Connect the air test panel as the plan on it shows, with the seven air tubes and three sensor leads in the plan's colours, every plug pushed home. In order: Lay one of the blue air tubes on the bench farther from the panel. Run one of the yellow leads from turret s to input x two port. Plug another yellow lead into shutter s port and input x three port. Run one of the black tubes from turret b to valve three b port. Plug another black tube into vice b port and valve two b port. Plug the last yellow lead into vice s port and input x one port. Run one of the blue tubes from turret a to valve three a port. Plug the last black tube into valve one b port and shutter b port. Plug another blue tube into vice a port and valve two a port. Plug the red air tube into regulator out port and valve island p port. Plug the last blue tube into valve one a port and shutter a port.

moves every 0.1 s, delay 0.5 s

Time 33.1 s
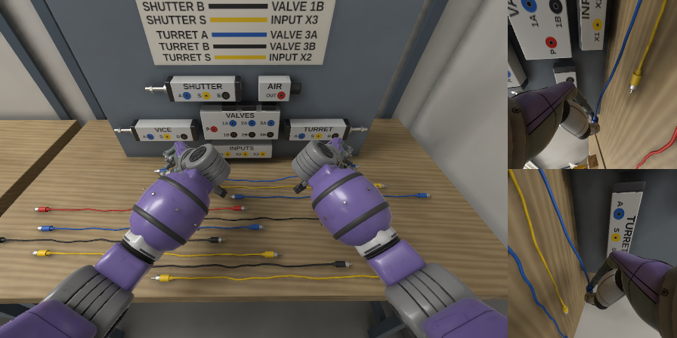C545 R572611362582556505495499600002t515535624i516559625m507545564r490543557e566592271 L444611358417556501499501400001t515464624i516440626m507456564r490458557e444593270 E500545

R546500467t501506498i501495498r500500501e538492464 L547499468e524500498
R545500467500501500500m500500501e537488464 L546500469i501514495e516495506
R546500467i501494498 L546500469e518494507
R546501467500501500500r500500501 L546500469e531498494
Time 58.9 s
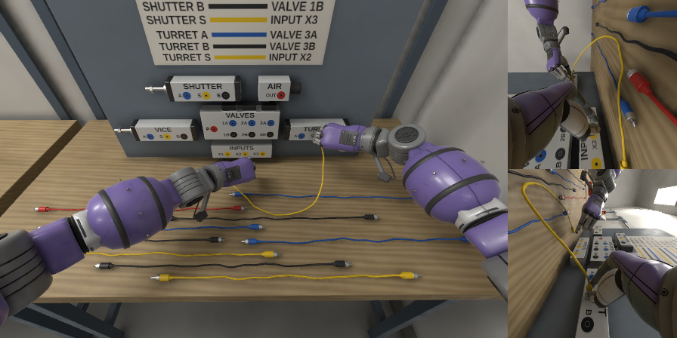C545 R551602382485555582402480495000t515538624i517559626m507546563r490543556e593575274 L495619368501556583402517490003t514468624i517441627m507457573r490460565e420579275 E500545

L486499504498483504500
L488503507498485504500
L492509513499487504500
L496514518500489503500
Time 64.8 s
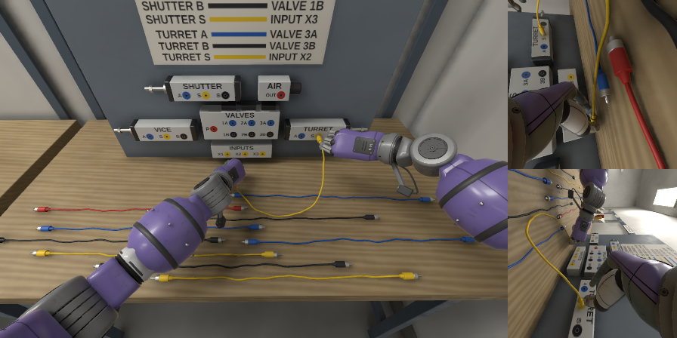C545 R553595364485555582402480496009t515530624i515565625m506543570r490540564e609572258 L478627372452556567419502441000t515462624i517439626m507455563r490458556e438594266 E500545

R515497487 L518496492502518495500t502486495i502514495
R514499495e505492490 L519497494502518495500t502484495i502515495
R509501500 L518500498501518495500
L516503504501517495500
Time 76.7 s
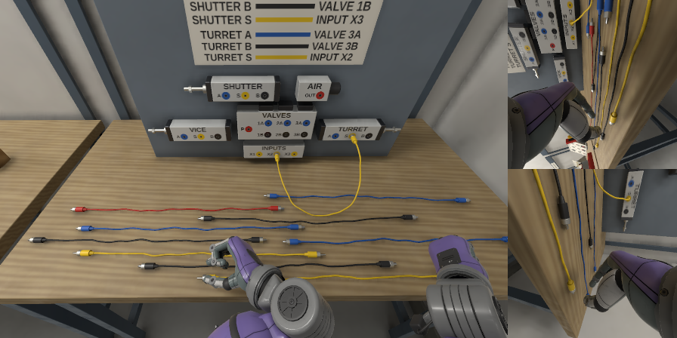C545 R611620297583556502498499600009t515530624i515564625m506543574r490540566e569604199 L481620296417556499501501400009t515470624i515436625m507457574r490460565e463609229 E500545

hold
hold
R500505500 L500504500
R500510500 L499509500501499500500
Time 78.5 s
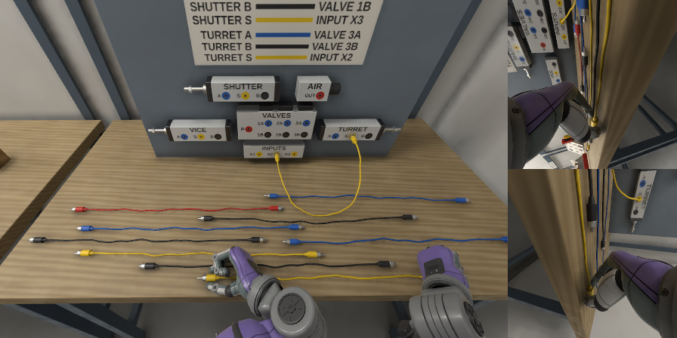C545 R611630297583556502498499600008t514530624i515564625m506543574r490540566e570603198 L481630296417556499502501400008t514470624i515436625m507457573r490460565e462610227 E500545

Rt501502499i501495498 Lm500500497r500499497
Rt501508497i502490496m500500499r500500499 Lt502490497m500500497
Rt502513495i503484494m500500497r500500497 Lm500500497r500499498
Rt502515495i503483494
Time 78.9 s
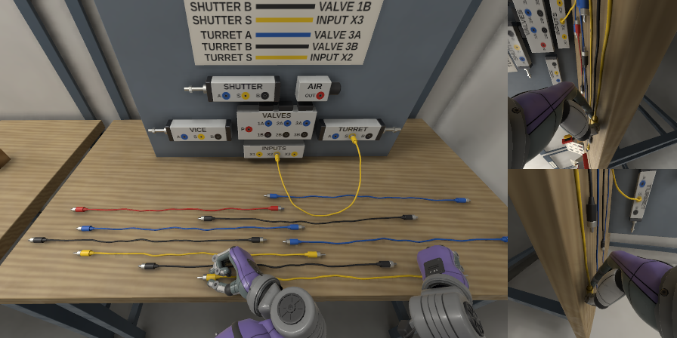C545 R611630297583556503498499600003t514534624i515561626m506543574r490540566e570603198 L481630296417556499502502400000t515464623i516441624m507456570r490460562e462610227 E500545

Rm500500497r500500497 Li502512496m500499498r500499498
Rm500500497r500500497
Rm500500497
Rm500500497r500500497
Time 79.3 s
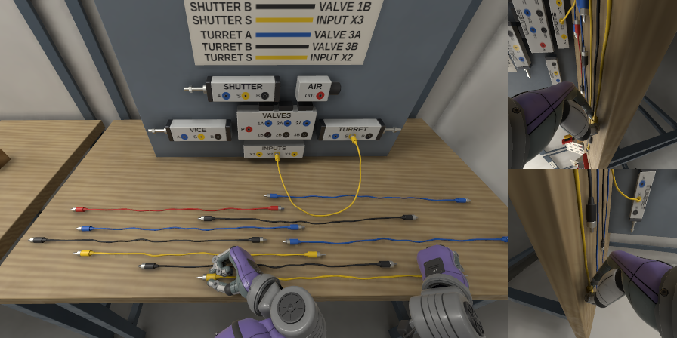C545 R611630297583556503498499600001t515535625i515560626m506543574r490540566e570603198 L481630296417556499502501400000t515464623i516441624m507456566r490459558e462610227 E500545

hold
R500500499m500500497r500501497 L500500499
R500494499500498501500 L501494499500502500500
R499486499500496501500m500500497r500501498 L501486499500504500500
R499477499500495500500t501510497i502488496m500500497r500501498 L502477500501505499500t500493498i501507498r500499500
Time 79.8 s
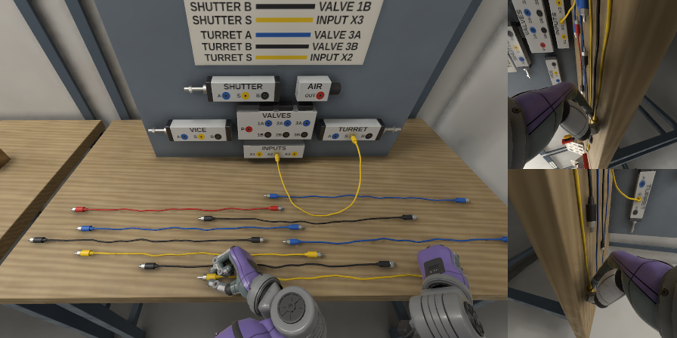C545 R611630297583556503498498600000t515536624i516559626m507544569r490540561e570603198 L481630296417556499502501400001t515464623i516441624m507455563r490458556e462610227 E500545

R498472499501493500500t501506498i501492497m500501498r500501499 L502471500501507499500t500497499i501504499e502500493
R496467501501491500500 L502466501501509499500m500500501r500500501e502500493
R493464504502489500500t501507498m500501501r500501501 L503462503501510499500e500500501
R484467513503487500500t501508498i501493498m500500501r500500501 L502459512501513499500
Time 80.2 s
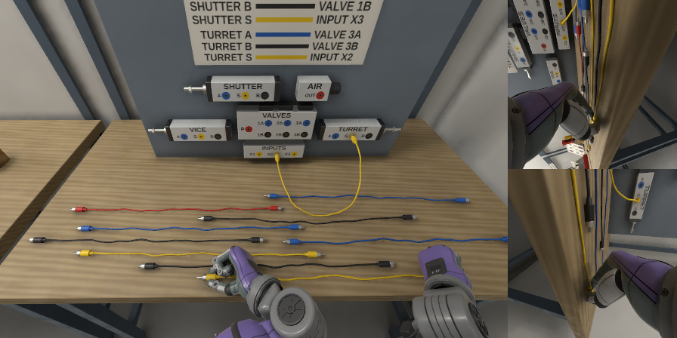C545 R611628297582556504496499600000t515536624i516558626m507544566r490541557e571603197 L481628296417556501500501400001t515464623i516441624m507455563r490458556e462610227 E500545

R477473521504485499500 L501459521501516499500
R472476527506483499500 L500459528502518499500t500495499r500500501
R469478529507482499500 L501460530502518499500t501494499i501507498
R467481529507481499500t501509497i502490497 L501461530502518499500t501492498i501508498r500500499e489494536
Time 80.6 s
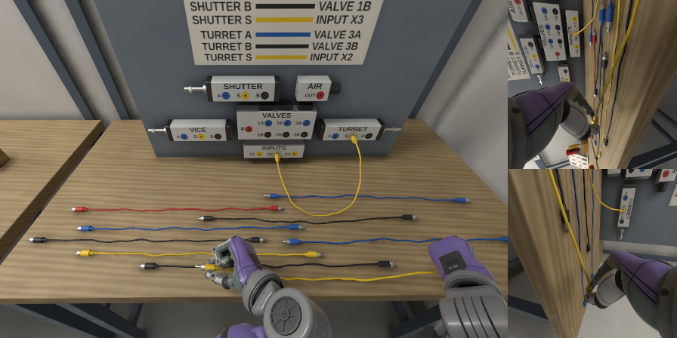C545 R609616298581556514485497599002t515535624i516558626m507545563r490542556e578599194 L482616296419557511489502401002t515465623i516441625m507455563r490457556e461610225 E500545

R467485528507481499500t501510497i502489497m500500499 L502464528502518498500t501491497i501510497m500500499e487493537
R464489527507481500500t501512496i502487496r500501499 L503466527502518498500t501489496i501511496e489492533
R461494526507481501500t501513496i502486495 L504468526502519498500t501488496i502512496
R460499523507481502500t501515495i502485494 L505471524502518498500r500499500
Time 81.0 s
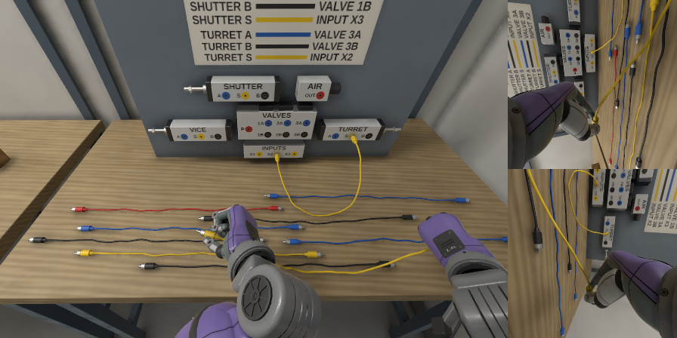C545 R599604307576554536463491592001t515535624i516559626m507545564r490542557e587596197 L483598306425558530466505406002t515465623i516441625m507455564r490457557e460609232 E500545

R458502523506481502500t502516495i503484494 L506473524502518498500t501488496i502513495e486488529
R457504523504481502500 L507474524502519498500e474482536
R457504524503481502500 L506475524502519498500e466477537
R458506525502481502500 L507477525502519498500e466476532
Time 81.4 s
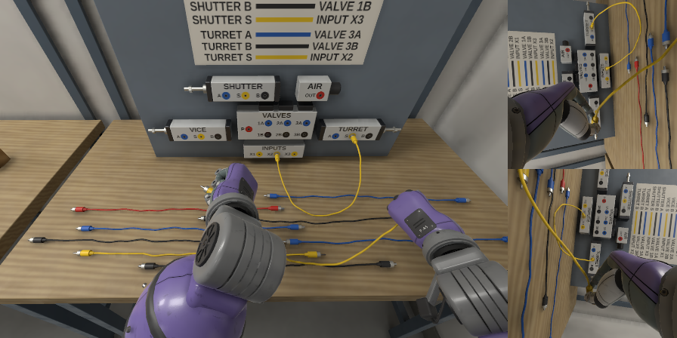C545 R584598320564548560439483578001t515535624i516558626m507545563r490543556e594595204 L484583319437559550443508418001t515464623i516441625m507455563r490457556e456606246 E500545

R460509526502481503500 L507481526501518497500e474480523
R464513527501481503500 L508488527501518497500
R467517530499480502500 L509493530502519498500
R472522533497480500500 L509500533502519498500
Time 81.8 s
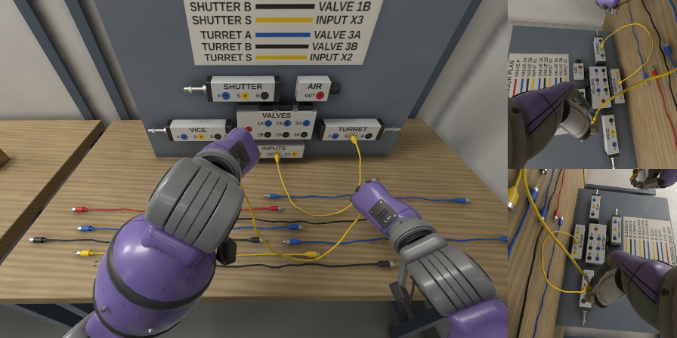C545 R565599330544544578422476558001t515536624i517558626m507545563r490543556e597595213 L488572329454558567423511437001t515464623i516442625m507455563r490456556e450601259 E500545

R476524534496481500500 L509504535501518498500
R482523532495484499500 L507508533501516498500
R488520530495486498500t504515495i501485494m500501499 L505509530501513498500
R491518530495488498500 L504510529501512498500
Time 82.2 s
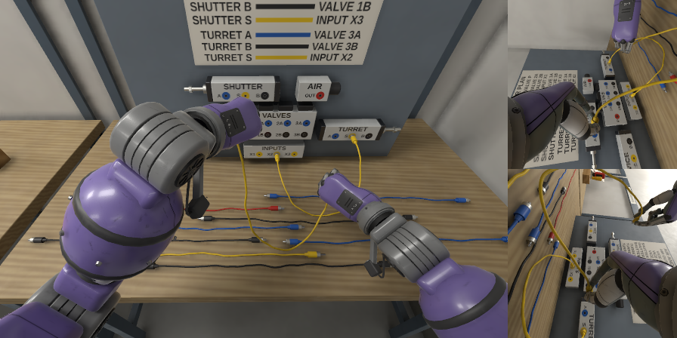C545 R548603342520543588410473534000t515536624i518558626m507545563r490543556e601592228 L492564341475558578410515460001t515464623i516442625m507455563r490456556e439592270 E500545

R496517532495490498500 L502511531501510498500
R499514533495492497500 L499511532501508498500
R501509530497494498500 L499509530501506499500
R501505524498497498500 L499506525
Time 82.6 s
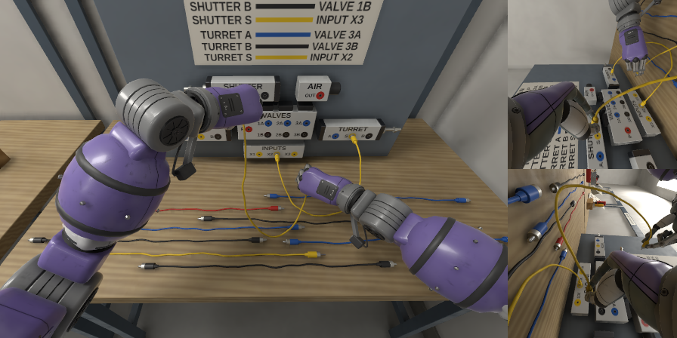C545 R537613355499548588404475512000t515536624i518558626m507545563r490543556e606581251 L496565355496556583403517483001t515464623i516442625m507455563r490456556e433587273 E500545

R500503518t501514495i501487495 L500503519500501500500
R500500513499499499500t501509497i500491497 L500502513t501491498i501508498
R500500506t501507498i500493498m500499501 L500501506t501495499i500504499
Rr500500501 Lm500500501r500501501
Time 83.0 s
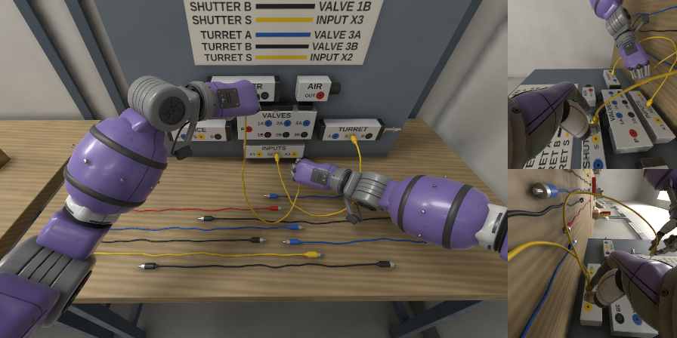C545 R535619368489553584402479501001t516535624i517558626m507546562r490543556e602564273 L497569368508555583402520497001t515464623i516442625m507455563r490456556e431583277 E500545

Rm500499502r500499501
R499500500
hold
hold
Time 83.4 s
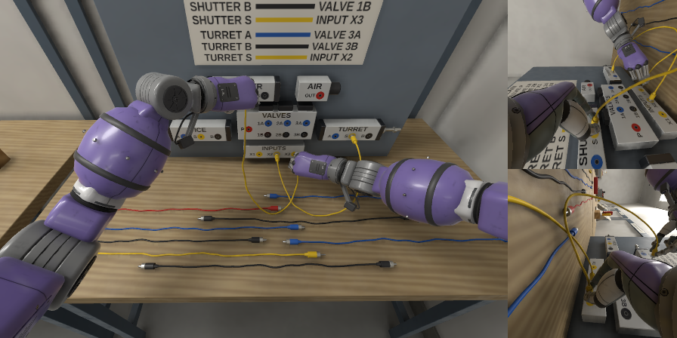C545 R536620376488554583402480499002t516535624i516558626m507546562r490543556e596559281 L497570375510555583402520499001t515464624i516441625m507455563r490456556e433579281 E500545

hold
hold
hold
hold
R500500502500499500500t500508498 L499500502500501500500
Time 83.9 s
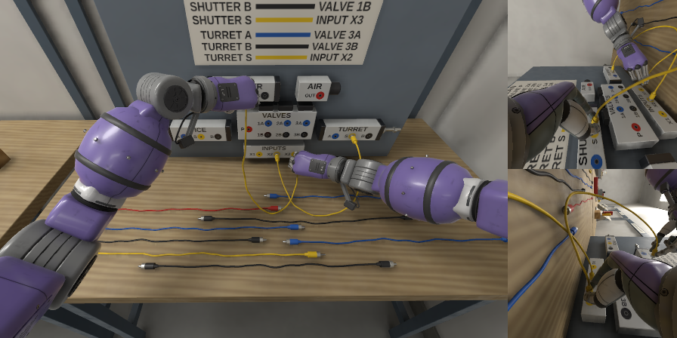C545 R535620376488555583402480499001t516535624i516559626m507544564r490542557e595559282 L497570375510555583402520499001t515464624i516440625m507455564r490457557e433579281 E500545

R500501505500498500500 L498499505500502500500
R500500506 L498499506
R500500505 L499500505
R500500504 L500501503
R499500503 L500500503
R500500503 L500499503
hold
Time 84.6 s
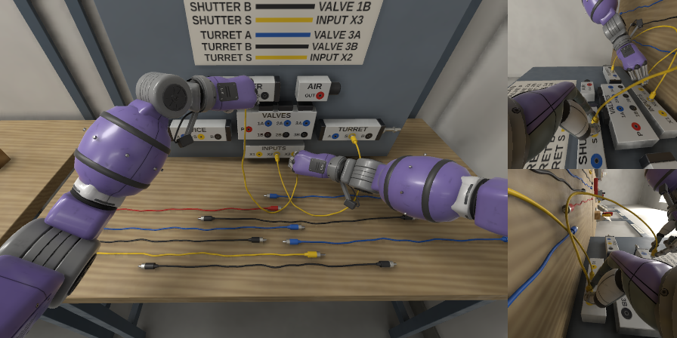C545 R535620377487555583402480497001t516535625i516559626m507544564r490542557e594558283 L497570376511555583402520500001t515464624i516440625m507455564r490457557e433578282 E500545

L500500501
R500500501
hold
L500500501
